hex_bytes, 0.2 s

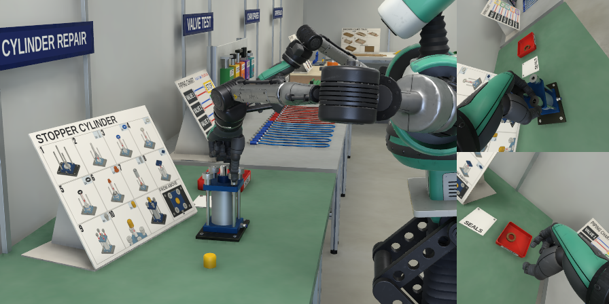R 116 294 1869, 0 100 0, -98 0 21, 22, tips 15 22 124, 15 73 126, 7 44 74, -10 40 66, -21 39 59. L 11 379 1461, 0 100 -1, 8 -1 -100, 9, tips 16 -30 124, 15 -64 125, 7 -45 62, -10 -43 56, -22 -42 51. Base. Camera 525, 0 22 98, 100 0 0

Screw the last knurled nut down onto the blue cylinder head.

800800800800800800C638008008008008008008008008008008008008008008008067FB80B7FC7F6CFCFFF800800800800800800800800800800800800800800800800800800
